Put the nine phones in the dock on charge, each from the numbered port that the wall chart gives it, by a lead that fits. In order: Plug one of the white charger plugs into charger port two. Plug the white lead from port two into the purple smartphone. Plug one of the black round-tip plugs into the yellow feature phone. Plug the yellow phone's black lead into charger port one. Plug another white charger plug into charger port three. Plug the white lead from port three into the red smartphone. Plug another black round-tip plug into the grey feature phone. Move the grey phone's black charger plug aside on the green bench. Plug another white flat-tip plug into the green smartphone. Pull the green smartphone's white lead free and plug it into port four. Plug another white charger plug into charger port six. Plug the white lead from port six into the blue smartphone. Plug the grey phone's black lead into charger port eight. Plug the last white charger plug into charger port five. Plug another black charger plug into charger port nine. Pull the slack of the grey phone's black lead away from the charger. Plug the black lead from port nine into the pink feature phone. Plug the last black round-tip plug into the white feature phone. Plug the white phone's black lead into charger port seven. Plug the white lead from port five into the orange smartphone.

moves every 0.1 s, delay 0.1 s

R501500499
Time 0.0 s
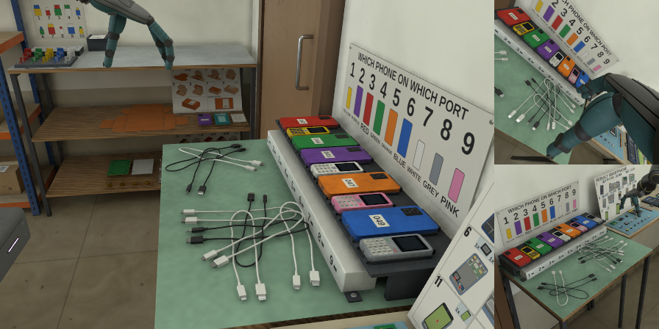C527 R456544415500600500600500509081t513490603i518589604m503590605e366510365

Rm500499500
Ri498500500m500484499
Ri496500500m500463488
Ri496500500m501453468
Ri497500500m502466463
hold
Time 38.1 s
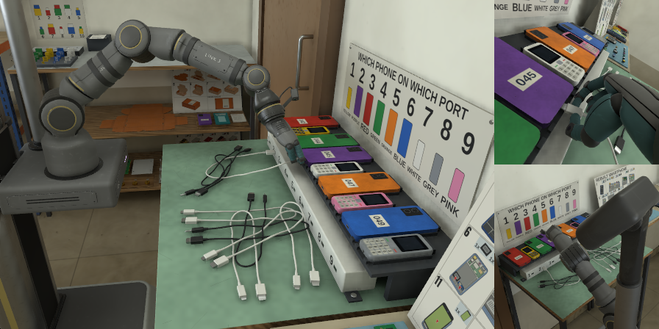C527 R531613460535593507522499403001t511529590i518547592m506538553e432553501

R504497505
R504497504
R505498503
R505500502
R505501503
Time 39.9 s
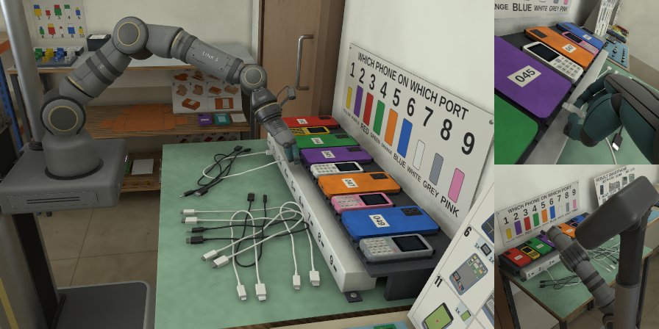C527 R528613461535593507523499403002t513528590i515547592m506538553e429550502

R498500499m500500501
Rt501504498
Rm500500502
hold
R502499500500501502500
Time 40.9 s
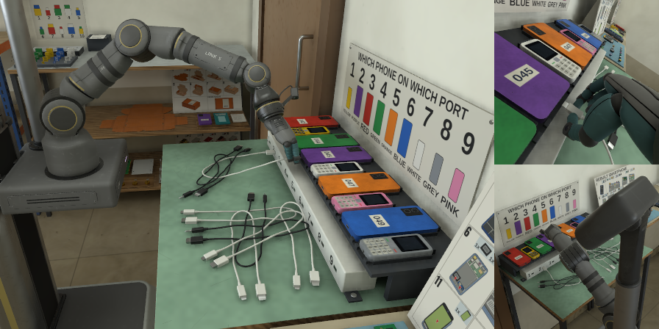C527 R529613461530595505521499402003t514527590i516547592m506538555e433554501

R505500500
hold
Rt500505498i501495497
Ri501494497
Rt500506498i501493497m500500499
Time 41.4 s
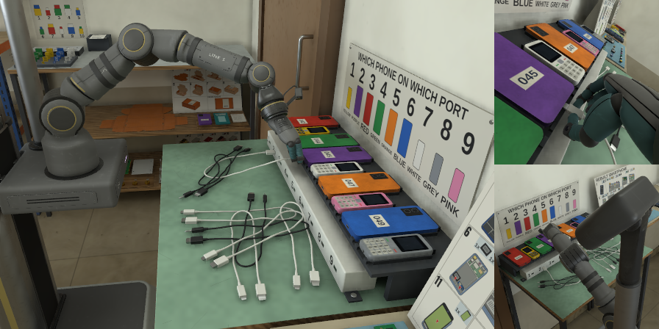C527 R530613461529595505521499402003t513527590i516547592m506538555e434555501

R501499501t500507497i501493496
Rt501508497i501492495
Ri501491495m500500499
Ri502491495
hold
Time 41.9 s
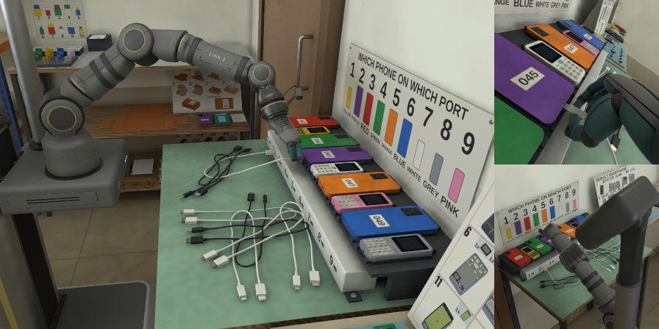C527 R531612461529595505521499402002t512528590i515547592m506538554e434555501

hold
hold
hold
hold
hold
R501500502
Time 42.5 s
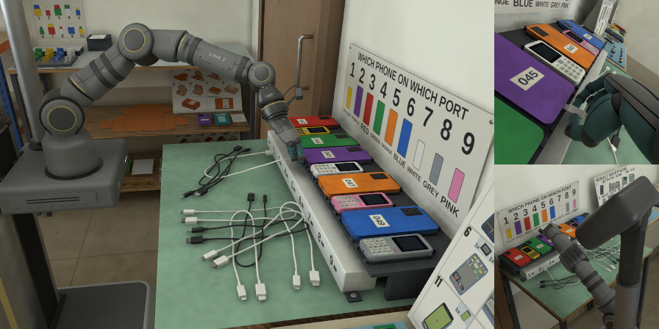C527 R531613461529595505521499402002t512528590i517547592m506538553e434555501

R502500503t502513493i502486491m500500501
R503499503t503520488i503480485
R504499503t504522486i504478482
R504499504t505522486i505478482m500500499
R505500505
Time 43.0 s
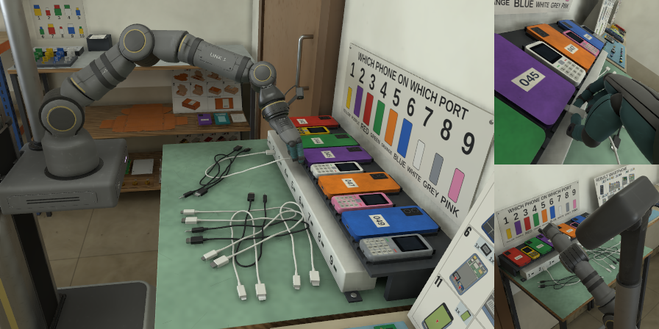C527 R531612461529595505520499402000t509530590i516547592m506538554e434555501

R505500505
R506500505
R506500505
R507500505
hold
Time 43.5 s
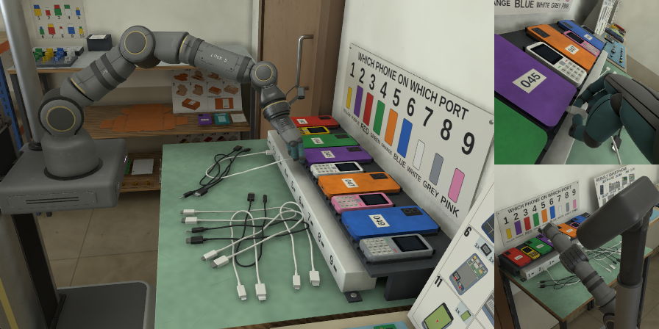C527 R532612461529595505520499402000t506532588i516547592m506538553e435556501

Rt510518489
Rt511516491
hold
hold
R495500504t511513495i504481486
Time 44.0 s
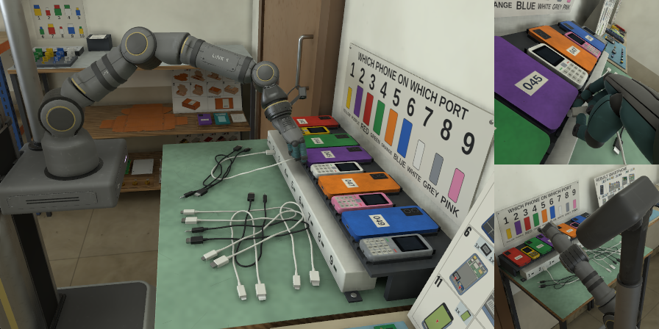C527 R533612461529595505520499402000t505533587i516546591m506538553e435557500

R487500503t511510497i503484488
R480500501t511508498i503485490
R477500497i502487491
R476500494t509509496i502490493
R476500495t507511495
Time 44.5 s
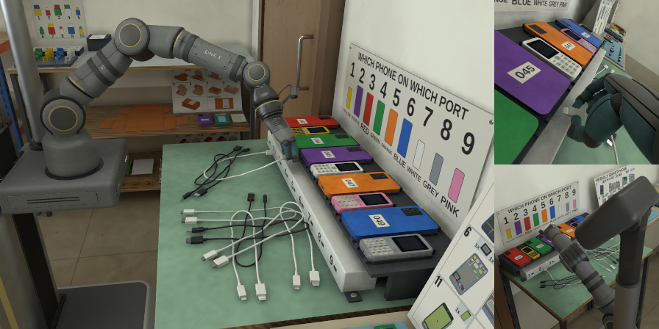C527 R526612461530595505521499402001t510528591i516545591m506538553e430551503

R476500495
R477500495t504511495i502491494
R483500497
Rt504509496i502492495
Rt503508497i501493496
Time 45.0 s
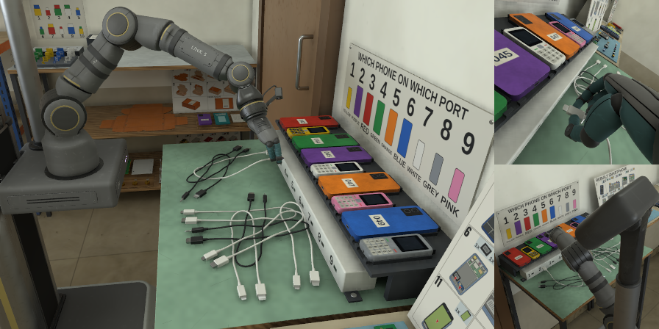C527 R518612460530595505521499402002t511527591i517546591m506538553e424545503

R499500499t503505498i500496497
hold
hold
hold
hold
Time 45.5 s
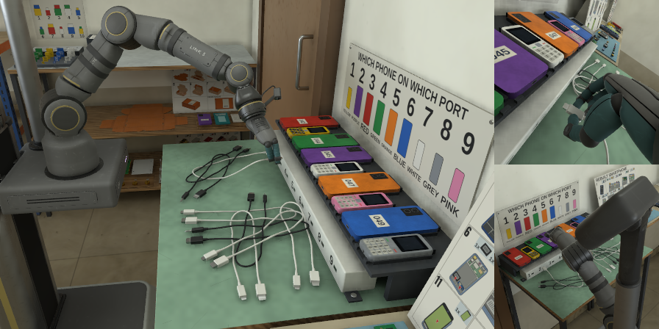C527 R518612460529595505521499402003t512527591i516547591m506538553e424545503

R494499505500504499500
R488499511501509497500t501505498i500496498m500500501
R480499518501514496500
R476501521501516495500m500500502
R478505519501515495500
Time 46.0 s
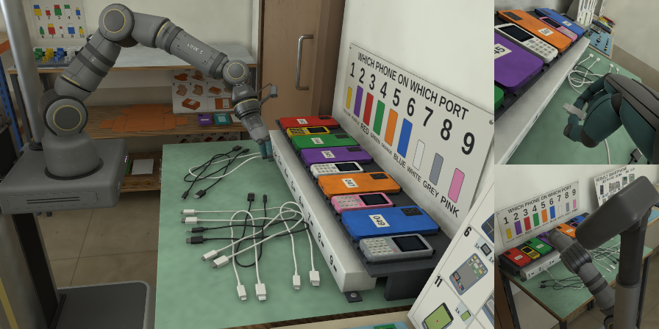C527 R512612464534594502509499400003t512527591i515547592m506538554e420544508

R482510514501512496500
R489516509i501496499
R494519504500504499500t502504499m500499501
R498521502
R499522500m500500501
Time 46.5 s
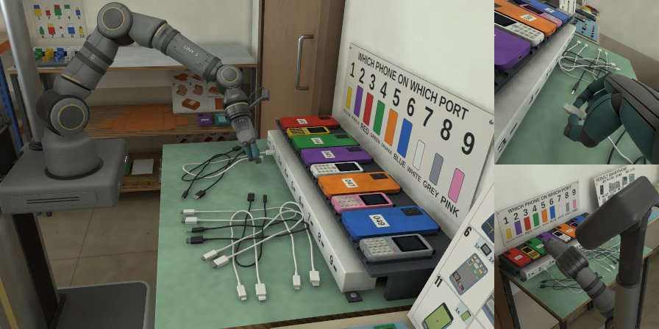C527 R508618468537593499498500400003t513527591i516547592m506537555e418545513

R500522500
R500522499
R500522499
R500520499
R500514500
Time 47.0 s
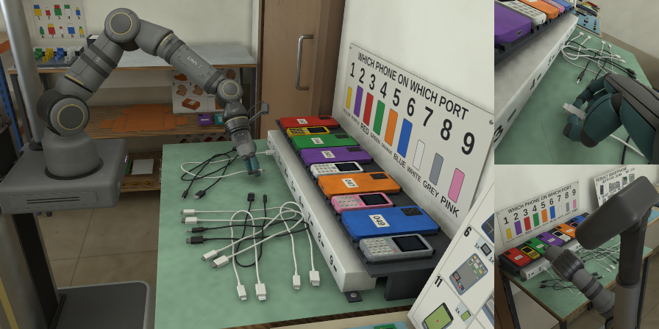C527 R508626468537593499497500400003t513527591i516547592m506537556e421548515

R500508500
hold
hold
hold
hold
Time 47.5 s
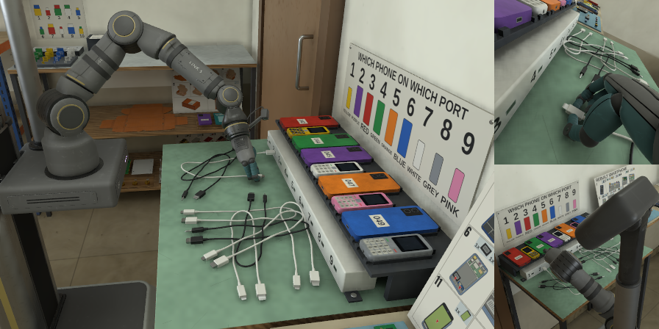C527 R508629468537593499497500400003t513527591i516547593m506537556e422550516

hold
Rt500503499i500497499m500500501
Rt500501500i500499500m500500501
Rt500499500i500501500m500500499
Rt500498500m500500499
Rt500498500i500502499
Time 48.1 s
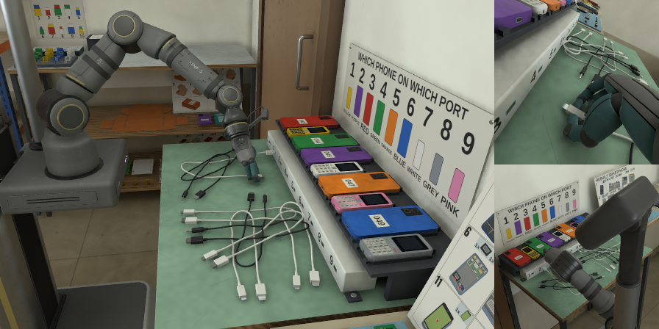C527 R508629468537593499497500400005t513526591i516549593m506537556e422550516

Rt500497500i500502499
Rt500494500i499507499m500500501
Rt501493500i499507500m500499504
Rt501496500m500500505
Rt501500500i499502500m500500504
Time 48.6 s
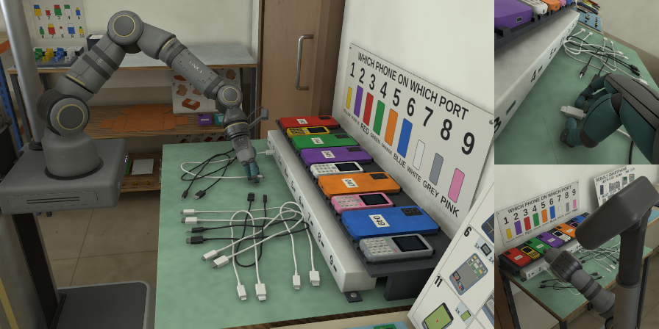C527 R508629468537593499497500400015t513519591i515556592m506537559e422550516

Rt501502500m500500503
Rt501503500
Rt500502500
hold
R499497499
R494488500
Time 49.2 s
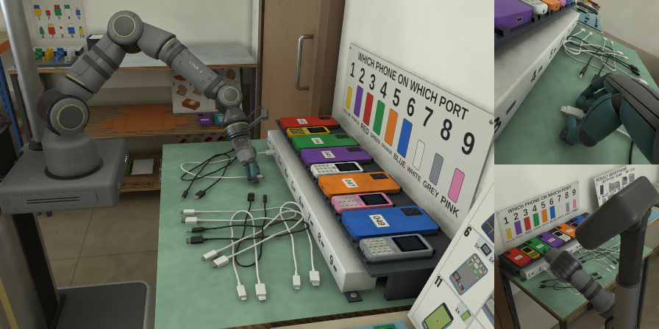C527 R508629468537593499497500400012t514522591i514557592m506536562e422550516

R489478500
R485471500
R484471499
R489479499
hold
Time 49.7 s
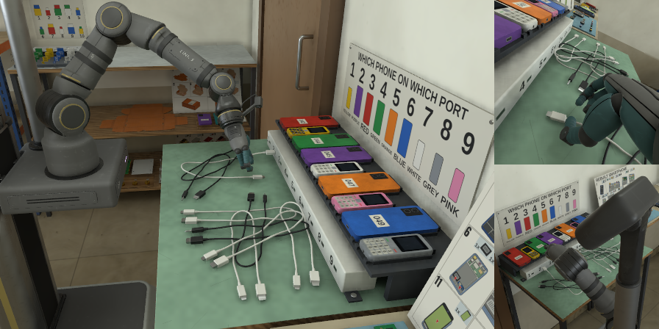C527 R502619468538593499498500400012t514522591i514557592m506536562e415543514

R498496500
hold
hold
hold
R504505499500495500500
R507510499500490500500
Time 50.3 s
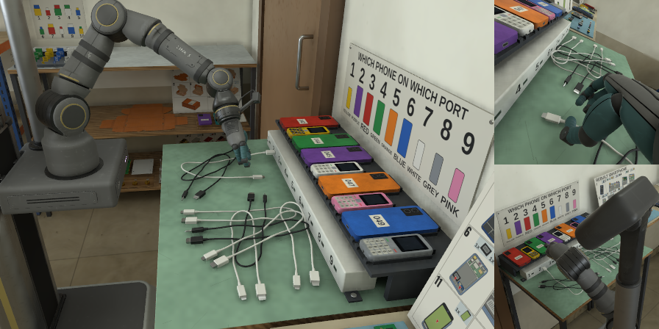C527 R502618468537593499498500400012t514522591i514557592m506536562e414543514

R510516498500485500500
R510518498500482500500
R509518498500484500500
R506517499501488500500
R504516499
